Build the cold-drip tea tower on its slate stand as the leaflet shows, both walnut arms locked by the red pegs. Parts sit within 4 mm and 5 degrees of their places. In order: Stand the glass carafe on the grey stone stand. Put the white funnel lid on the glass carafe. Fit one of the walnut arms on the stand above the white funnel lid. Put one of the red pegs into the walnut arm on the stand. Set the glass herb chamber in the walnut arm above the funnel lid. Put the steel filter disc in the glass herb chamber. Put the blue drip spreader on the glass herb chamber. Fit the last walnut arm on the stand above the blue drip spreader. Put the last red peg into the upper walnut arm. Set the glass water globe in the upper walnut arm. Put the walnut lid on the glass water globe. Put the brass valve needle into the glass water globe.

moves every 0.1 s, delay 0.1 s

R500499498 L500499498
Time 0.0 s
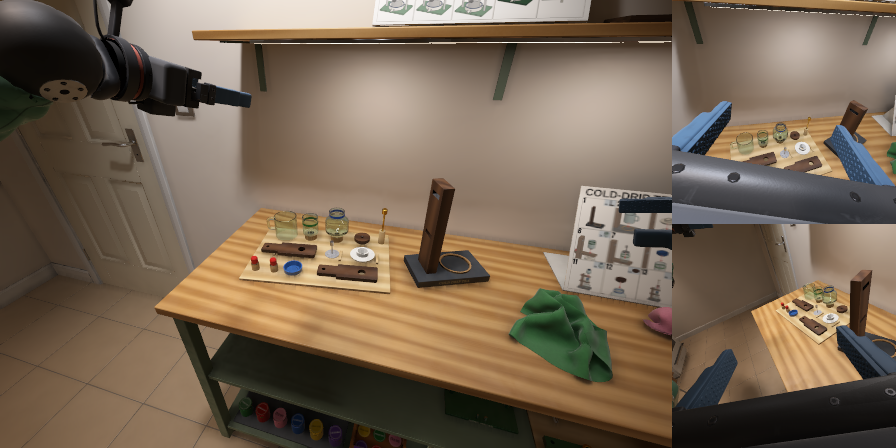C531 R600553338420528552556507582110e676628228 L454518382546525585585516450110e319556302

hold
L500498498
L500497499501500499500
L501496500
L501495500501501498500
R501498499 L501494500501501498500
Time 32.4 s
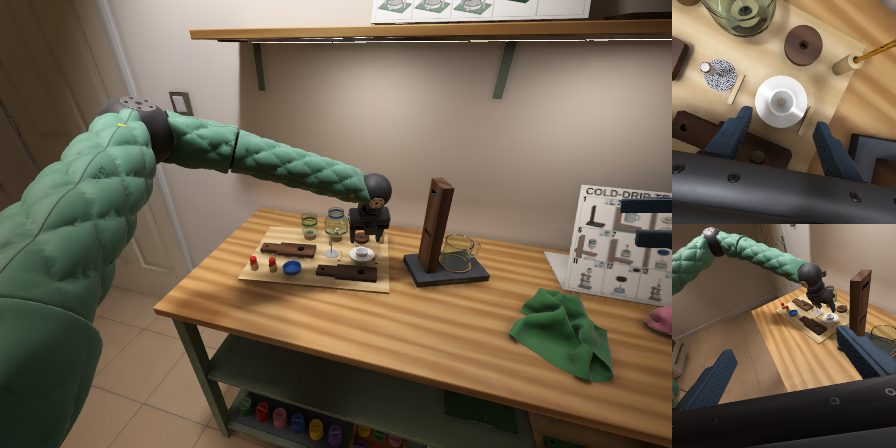C531 R600553337420528552556507582110e675627226 L522631439496593537600500509068e412533379

hold
hold
hold
L498499500
L499499500
hold
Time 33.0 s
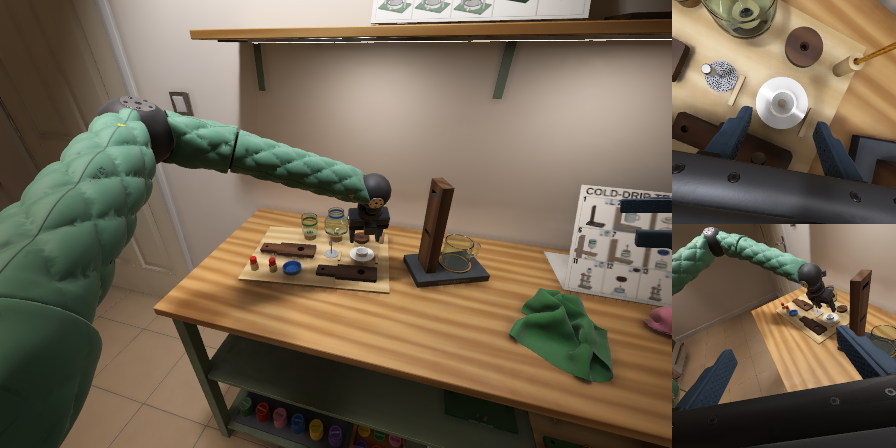C531 R600553337420528552556507582110e675627226 L522631439496593537600500509068e412533379

hold
hold
L498507502500501499500
L497516505
L496524508
L497524508e511515505
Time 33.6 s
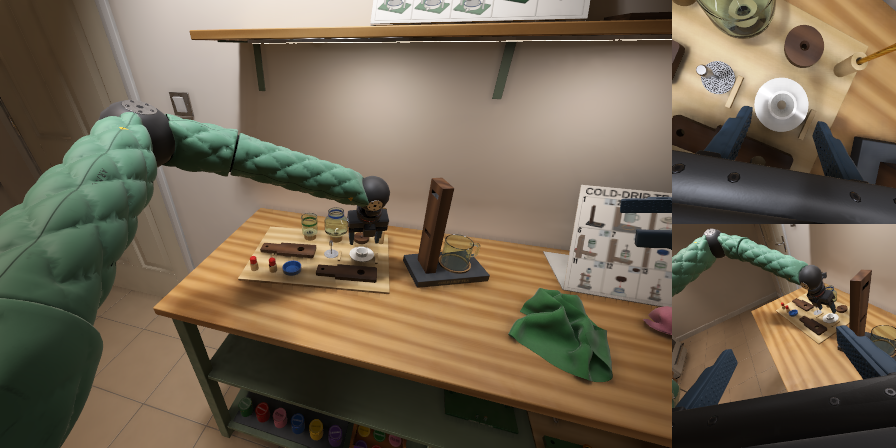C531 R600553337420528552556507582110e675628227 L521634440497593537600500508068e412535379

L497520507
L498514505
L499511504
L499510503
L499506502
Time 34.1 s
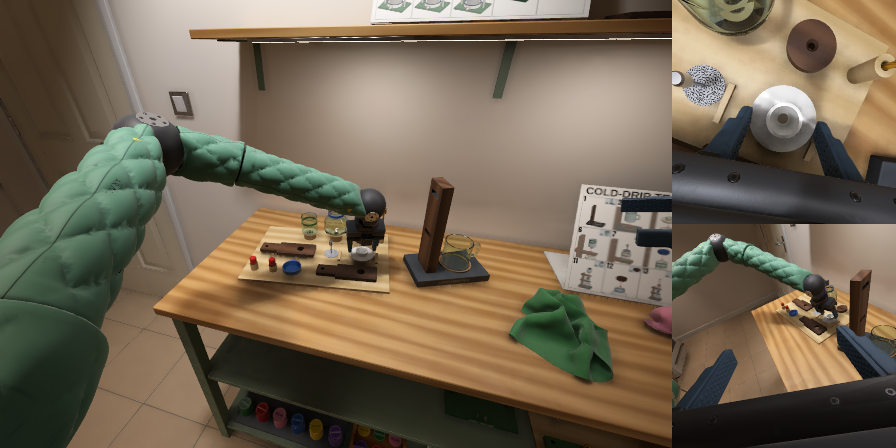C531 R600553337420528552556507582110e675627226 L521645444497593537600500508068e415541381

hold
hold
L499498499500500500460
L499498499500500500460
L499498500500500500460
L499499500501500500460
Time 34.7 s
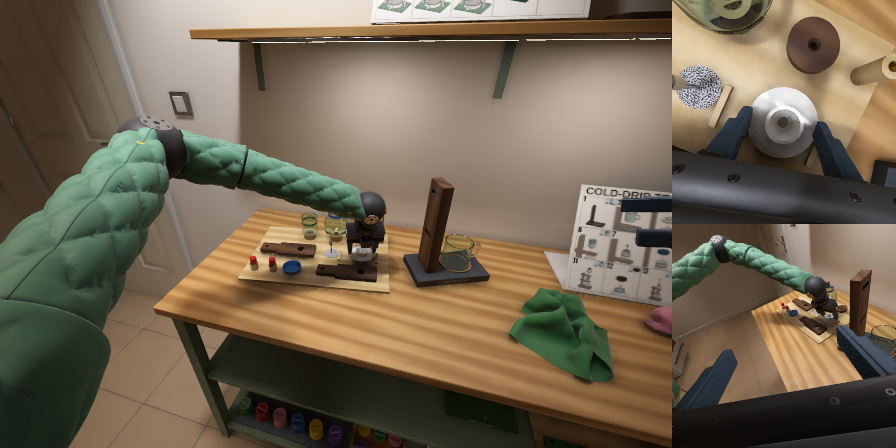C531 R600553337420528552556507582110e675627226 L521646445497593537600500508058e415541381

L499499499501500500462
hold
hold
hold
L499487499
L500475498
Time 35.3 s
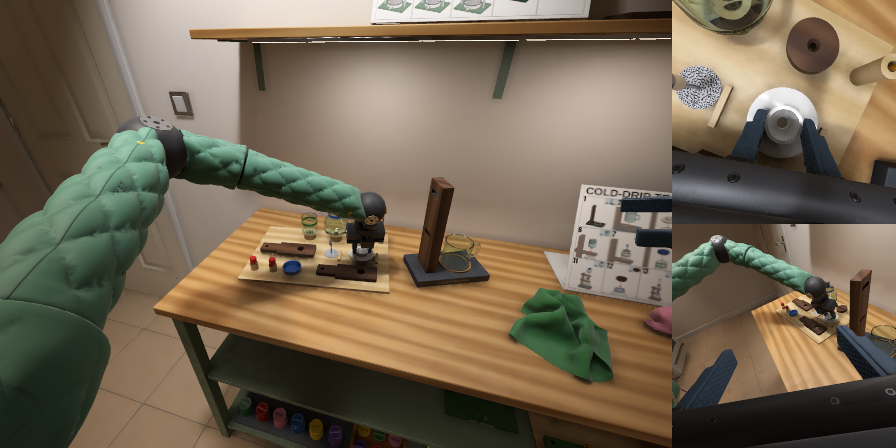C531 R600553337420528552556507582110e675627226 L521646444497593538600500508038e415541381

L505461491e502484498
L510455482e504479497
L516451475e508476497
L520456469e512480498
L525459466e517481499
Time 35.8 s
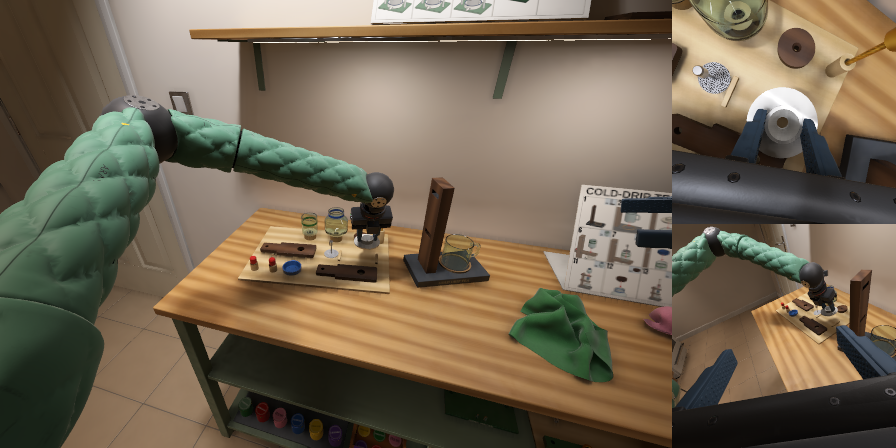C531 R600553337420528552556507582110e675627226 L526626437497592538600500508038e415529379

L527463464e520481499
L529464463
L531467462
L533471462
L535474462e534486500
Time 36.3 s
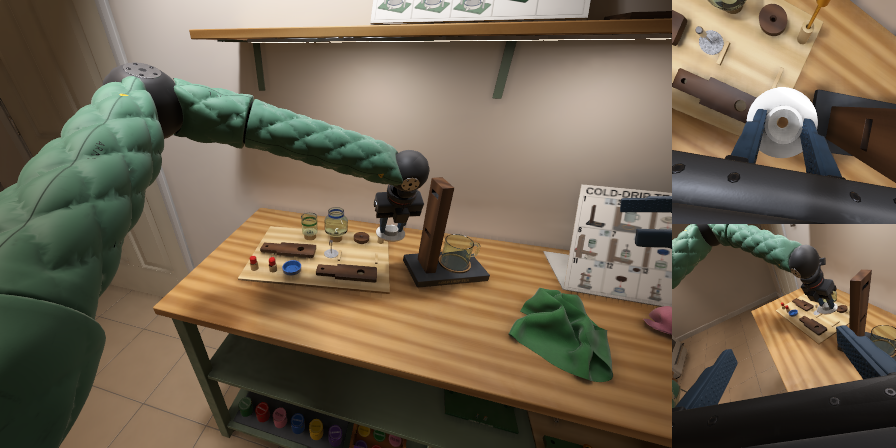C531 R600553337420528552556507582110e675627227 L539609421497592538600500508038e422520377

L538478462e540487500
L541482464e543490500
L545488466e548496501
L548494470e553501501
L550504480e556509502
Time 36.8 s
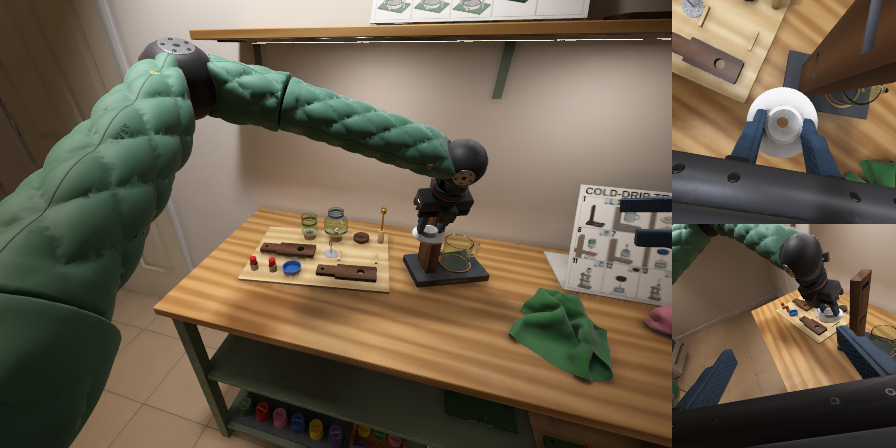C531 R600553337420528552556507582110e674627227 L560600402497592538600500508038e440512377

L550513491e556516502
L544522508e551524503
L537528522e545530503
L529528535e538531503
L522526542
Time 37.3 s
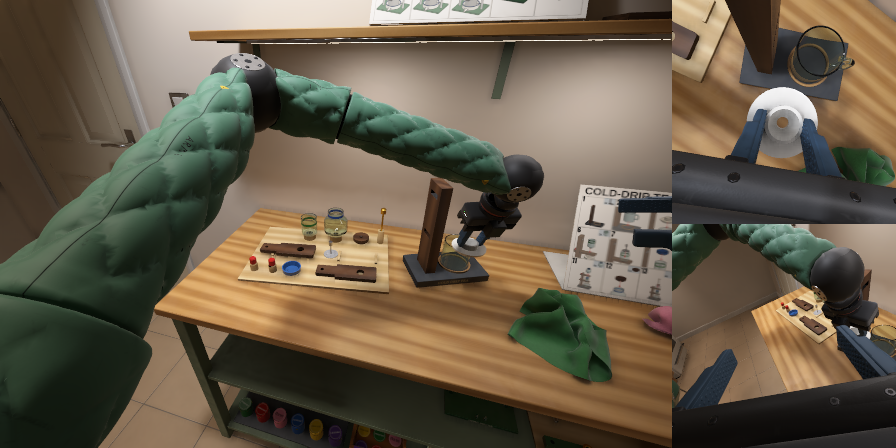C531 R599553337420528552556507582110e674627227 L584608401496593537600501509038e464519377

L514518540
L507512532
L502504519
hold
hold
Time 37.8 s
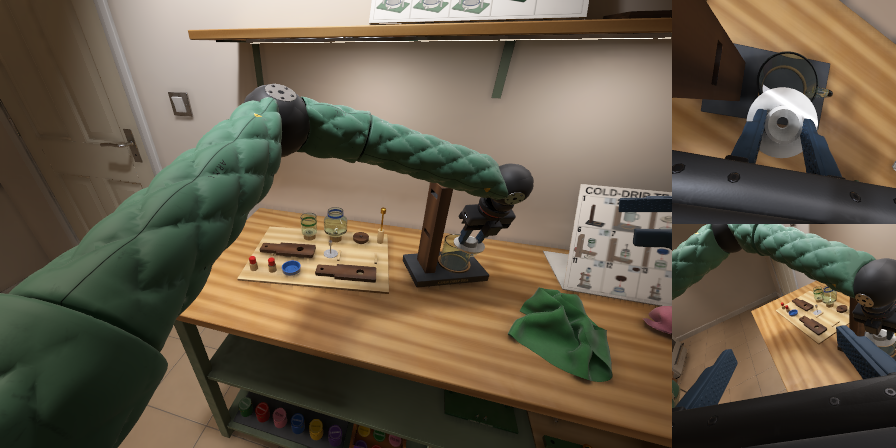C531 R599553337420528552556507582110e674627227 L591618418497593538600500508038e472528378

hold
L497499510
L496499521
L495501527
L495502524
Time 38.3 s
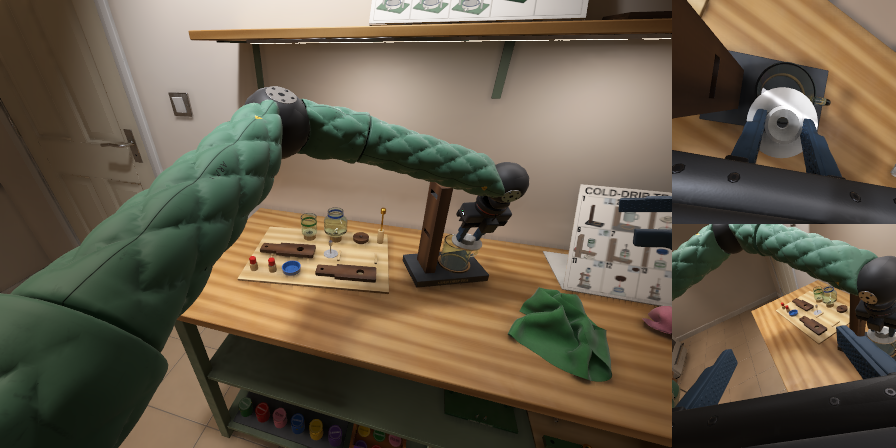C531 R599553337420528552556507582110e674627227 L591618422497593538600500508038e472530379

L496505516
L498507507
L499509501
L499508499
L498504499
